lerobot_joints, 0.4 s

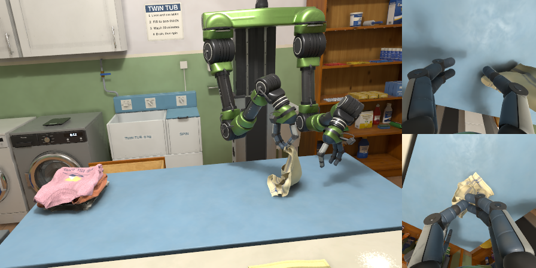R joints -21 12 127 13 -99 165, 490 -45 1066, 5 0 -100, -74 -67 -3, 0, tips 0 -9 143, 12 1 146, -12 2 146. L joints 3 0 121 43 -100 128, 461 152 962, -1 -10 -100, 41 -91 8, 51, tips 0 34 145, 12 -33 146, -12 -33 146. Torso joints 668. Base. Camera 1482 -430 1458, -95 7 -31, 9 99 -6
{"right_j1.pos": -20.5, "right_j2.pos": 12.2, "right_j3.pos": 127.4, "right_j4.pos": 12.8, "right_j5.pos": -98.8, "right_j6.pos": 164.6, "right_grip.pos": 0, "right_thumb_x.pos": 0.0, "right_thumb_y.pos": -9.3, "right_thumb_z.pos": 143.1, "right_index_x.pos": 11.5, "right_index_y.pos": 1.1, "right_index_z.pos": 145.6, "right_middle_x.pos": -11.5, "right_middle_y.pos": 2.0, "right_middle_z.pos": 146.0, "left_j1.pos": 2.7, "left_j2.pos": 0.3, "left_j3.pos": 120.7, "left_j4.pos": 42.7, "left_j5.pos": -99.8, "left_j6.pos": 128.2, "left_grip.pos": 40, "left_thumb_x.pos": 0.0, "left_thumb_y.pos": 34.3, "left_thumb_z.pos": 145.3, "left_index_x.pos": 11.5, "left_index_y.pos": -33.4, "left_index_z.pos": 146.5, "left_middle_x.pos": -11.5, "left_middle_y.pos": -33.2, "left_middle_z.pos": 146.3, "t1.pos": 667.6, "forward.pos": 0.0, "left.pos": 0.0, "turn_left.pos": 0.0}

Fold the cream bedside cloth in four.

{"right_j1.pos": -20.1, "right_j2.pos": 12.7, "right_j3.pos": 128.0, "right_j4.pos": 13.2, "right_j5.pos": -99.9, "right_j6.pos": 164.2, "right_grip.pos": 0, "right_thumb_x.pos": 0.0, "right_thumb_y.pos": 12.5, "right_thumb_z.pos": 131.2, "right_index_x.pos": 11.5, "right_index_y.pos": -17.4, "right_index_z.pos": 135.0, "right_middle_x.pos": -11.5, "right_middle_y.pos": -17.6, "right_middle_z.pos": 135.0, "left_j1.pos": 2.7, "left_j2.pos": 0.3, "left_j3.pos": 120.8, "left_j4.pos": 42.7, "left_j5.pos": -99.8, "left_j6.pos": 128.2, "left_grip.pos": 40, "left_thumb_x.pos": 0.0, "left_thumb_y.pos": 34.7, "left_thumb_z.pos": 145.1, "left_index_x.pos": 11.5, "left_index_y.pos": -33.4, "left_index_z.pos": 146.5, "left_middle_x.pos": -11.5, "left_middle_y.pos": -33.3, "left_middle_z.pos": 146.2, "t1.pos": 667.6, "forward.pos": 0.0, "left.pos": 0.1, "turn_left.pos": 0.0}
